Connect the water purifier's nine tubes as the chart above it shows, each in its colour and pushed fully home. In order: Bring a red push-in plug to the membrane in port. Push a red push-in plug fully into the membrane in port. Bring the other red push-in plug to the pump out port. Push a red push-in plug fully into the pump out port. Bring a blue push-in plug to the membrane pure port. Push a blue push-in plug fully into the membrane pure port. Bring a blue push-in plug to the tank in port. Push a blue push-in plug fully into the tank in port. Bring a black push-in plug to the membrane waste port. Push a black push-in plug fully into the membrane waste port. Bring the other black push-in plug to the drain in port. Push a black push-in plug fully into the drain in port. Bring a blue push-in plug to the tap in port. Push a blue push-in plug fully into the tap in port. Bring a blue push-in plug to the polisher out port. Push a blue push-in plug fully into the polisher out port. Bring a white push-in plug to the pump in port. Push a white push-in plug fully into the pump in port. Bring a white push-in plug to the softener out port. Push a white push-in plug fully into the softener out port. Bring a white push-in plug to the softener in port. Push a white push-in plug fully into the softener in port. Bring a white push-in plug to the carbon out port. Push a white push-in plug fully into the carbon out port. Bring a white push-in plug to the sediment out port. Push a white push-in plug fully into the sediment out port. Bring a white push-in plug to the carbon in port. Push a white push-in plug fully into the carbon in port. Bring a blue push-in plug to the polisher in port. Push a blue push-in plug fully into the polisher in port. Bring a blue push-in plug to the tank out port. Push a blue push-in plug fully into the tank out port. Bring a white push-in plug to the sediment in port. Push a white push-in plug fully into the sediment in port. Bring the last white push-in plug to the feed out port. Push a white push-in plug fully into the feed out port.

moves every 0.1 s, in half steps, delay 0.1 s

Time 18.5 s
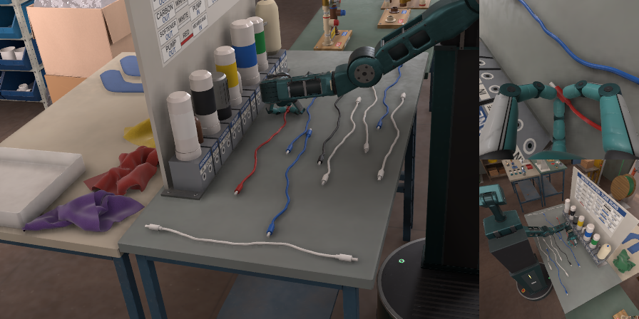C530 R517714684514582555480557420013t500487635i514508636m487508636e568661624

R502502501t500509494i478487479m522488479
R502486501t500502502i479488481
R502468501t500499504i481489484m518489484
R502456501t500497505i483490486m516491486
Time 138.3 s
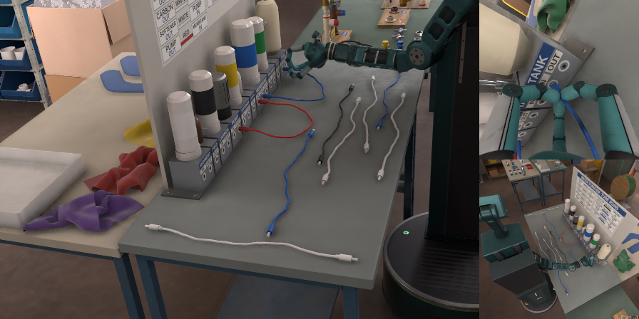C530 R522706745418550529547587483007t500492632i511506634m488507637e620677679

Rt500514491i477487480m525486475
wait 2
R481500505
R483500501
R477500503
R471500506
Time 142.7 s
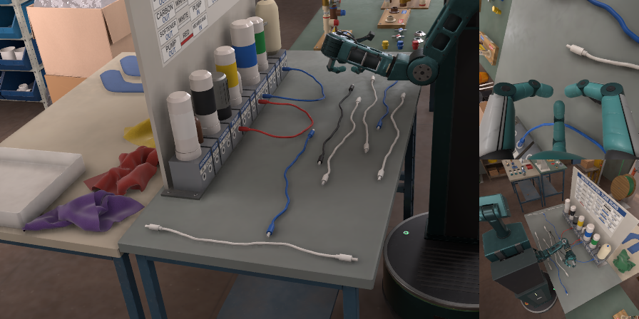C530 R571701722521582553470557424022t500481636i516509637m483510636e615680659

B532500493
R497498493 B543500491
B545500490
B538500491
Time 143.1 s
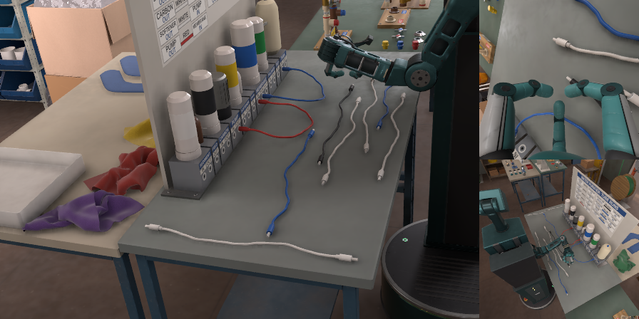C530 R567701710522582553469557424022t500481636i516509637m483510636e611680649

B523500494
hold
hold
hold
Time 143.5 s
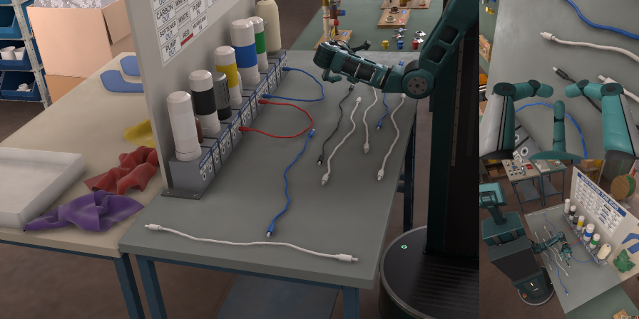C530 R565701703523582553468557425022t500481636i516509637m483510636e607680639

hold
hold
hold
hold
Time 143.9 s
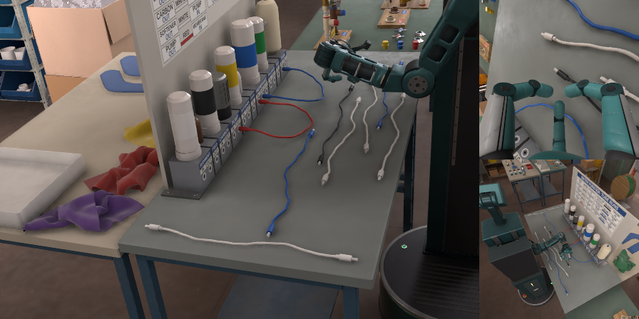C530 R565701704522582553468557425022t500481636i516509637m483510636e607680640

hold
hold
hold
R508512510500498500500
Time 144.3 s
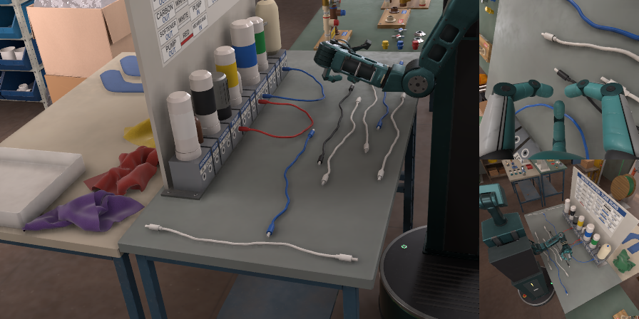C530 R565701704522582553468557424022t500481636i516509637m483510636e607680640

R518526525500496500500
R524538530500496500500
R523544528500496500500
R515540518
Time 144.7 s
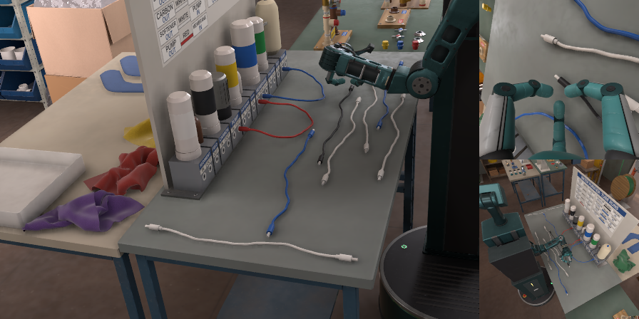C530 R569707709521582553470557424022t500481636i516509637m483510636e611681640

R508534510
R504528505
R502524504
R502514501
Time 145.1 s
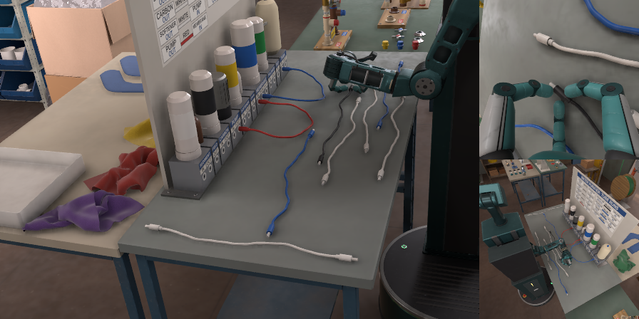C530 R571714711521582553471557423022t500481636i516509637m483510636e614682640

R501508498500498500500
hold
R500508500i501501501m500500501
Rt500503500i498499501m502499501
Rt500506500i496498500m504498500
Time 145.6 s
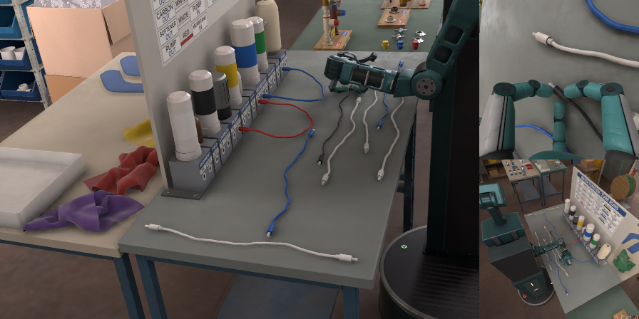C530 R570714711520582554471557423021t500481636i515509636m484509636e614682640

Rt500505500m504498500
Rt500504500i496498500m504498500
R502508501t500500499i497498498m503498498
Rt500505495i490494492m510494492
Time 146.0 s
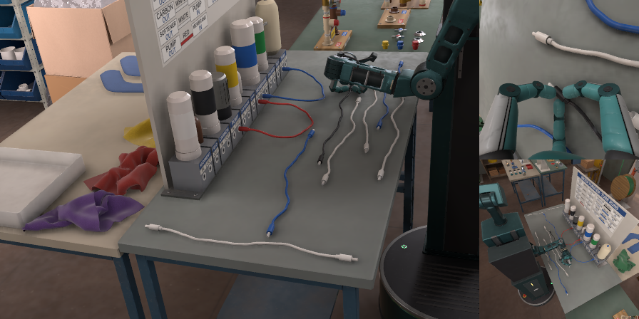C530 R570714711520582554471557423014t500486636i513508637m486508637e614682640

Rt500511491i483490485m517490485
Rt500513490i480489482m520489482
R502504501t500508495i479488480m521488480
R502490501t500501502i480489482m520489482
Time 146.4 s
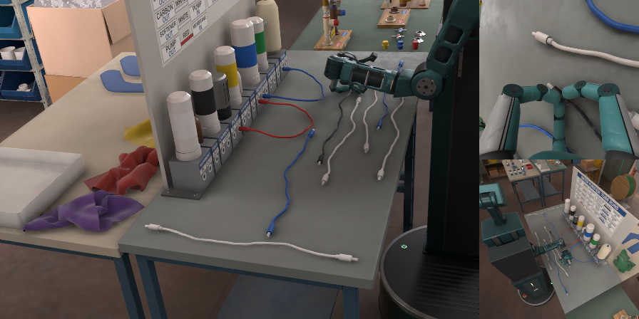C530 R570714711520582554471557423006t500495628i513507636m487508636e614682640

R502470501t500495507i482490484m519490484
R500458500t500497504i484491486m516491486
R500458500t500496504i486492488m515492488
R500474500t500496504i487492489m513492489
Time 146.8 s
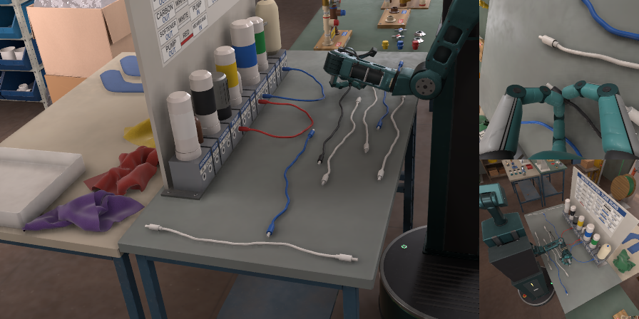C530 R571709711520582553471557423005t500497627i512507636m487508636e614682640

Ri488493490m512493490
hold
Rt500499502
Rt500500501i487492489m513492489
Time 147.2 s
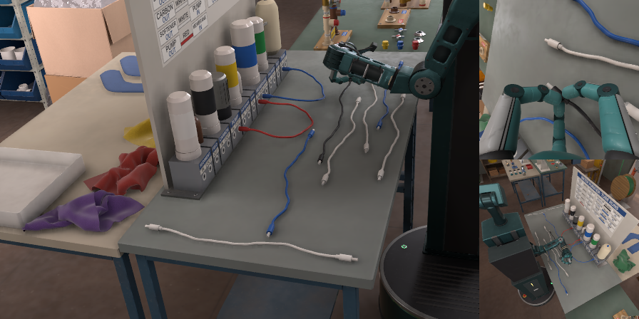C530 R571706711520582554471557423007t500494629i512507636m487508636e613682640

Rt500501500i487492488
Ri487491489m513491489
R499500497i487491489m513491489
Ri487491489m513491489
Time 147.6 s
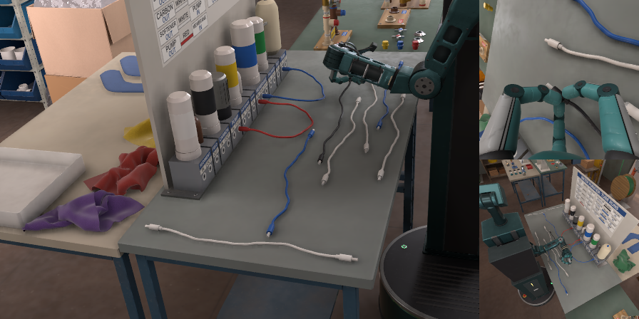C530 R571706711520582554471557423007t500495628i512507636m487508636e613682640

Ri487491489m513491489
Ri488491489m513491489
Ri488491490m512491490
R493496503503496499500i488491490m512491490
R480490507506488501500i488491490m512491490
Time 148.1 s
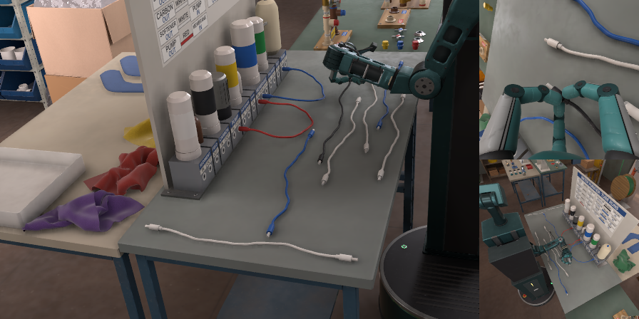C530 R570706711520582554471558423006t500495628i512507636m487508636e613682640

R466486510511480502500i489491490m511491490
R455484513514472504500i489491490m511491490
R447486515516466505500i489491491m511491491
R444490516518464506500i489491491m511491491
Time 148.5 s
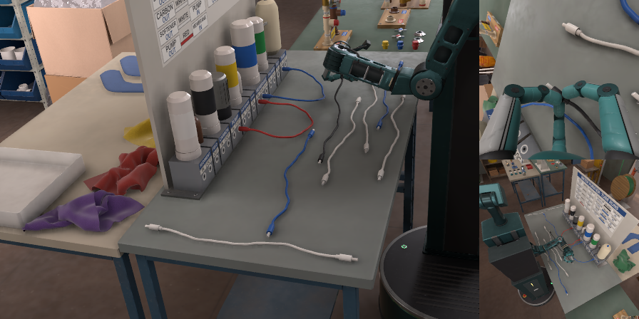C530 R562703713509577563483564425006t500495628i512507636m487508636e613682639

R445494514518464509500i489491491m511491491
R447496510516464507500i490491491m510491491
R449498512516464507500i490491491m510491491
R452500511516462507500i490491492m510491492
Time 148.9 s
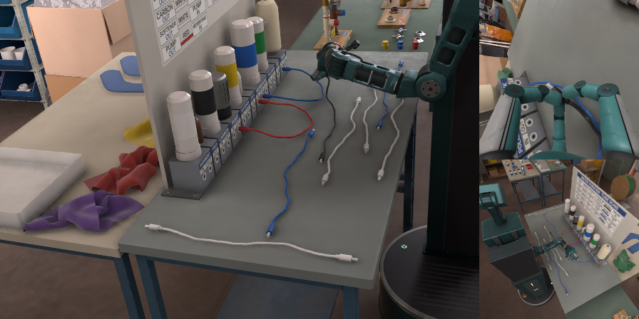C530 R550701716488569572499572431006t500495628i512507636m487508636e616683638

R453498509515462509500i490491492m510491492
R454496507515464509500i490491492m510491492
R456496507514464508500i491491492m510491492
R457496505513462510500i491491492m509491492
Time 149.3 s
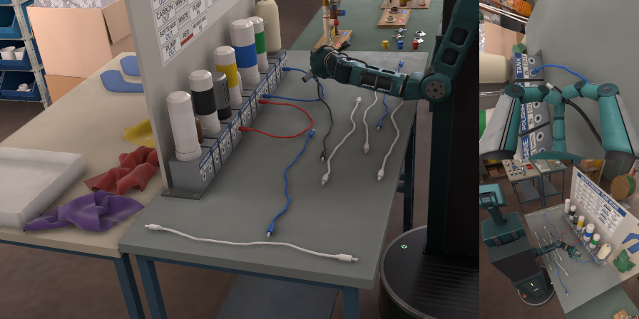C530 R539700718465559573512580441006t500495628i512507636m487508636e620685638

R461496503510462511500t500500499i491491492m509491492
R464498497507460509500i492491492m508491492
R465498493505460508500i492491493m508491493
R468496488503460507500t500497504i488493490m512493490
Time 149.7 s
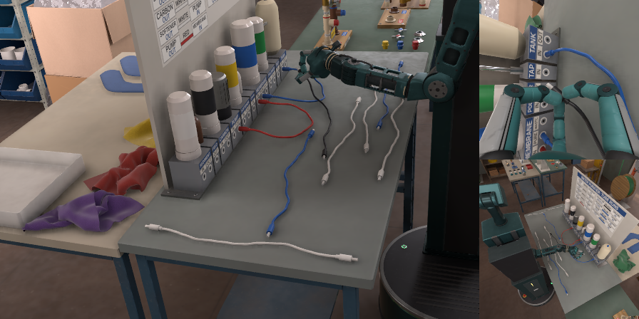C530 R531700718445553565521584450006t500495628i512507636m487508636e623685639

R475496487498466503500i487493489m513493489
R486498492497480501500t500498503
Rt500500502
R499500497t500500501m514492489
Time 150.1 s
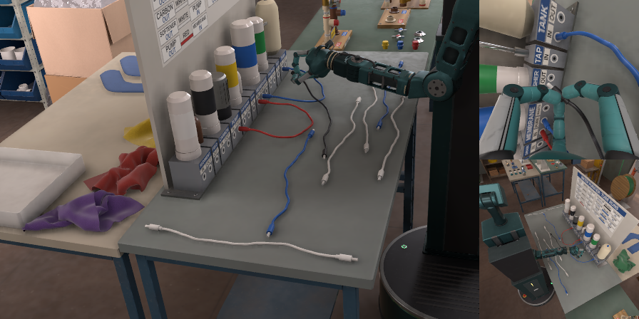C530 R525699716430551550530585456007t500494629i512507636m487508636e624685640

Ri486492488m514492488
hold
R500500500m513492489
R497502498498494499500i487492489
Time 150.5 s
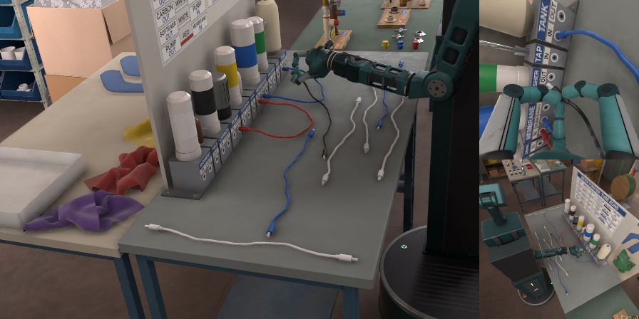C530 R525699716430551550530585456007t500494629i512507636m487508636e624685640

R492498493497486501500
R489494491496480502500
R486494485493476500500
R484498476486472496500
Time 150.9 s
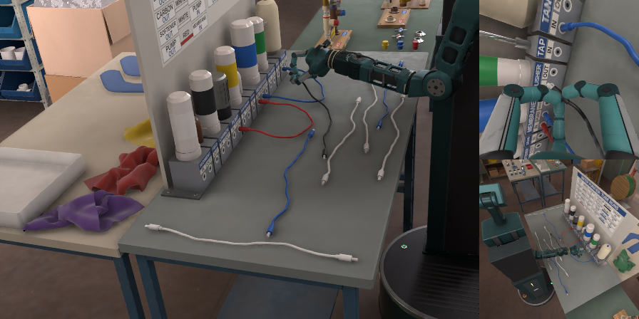C530 R523699714426551543533584457007t500494629i512507636m487508636e624685641

R484498467479470492500
R489498463473470491500
R491500460471472490500
R491504460469476489500
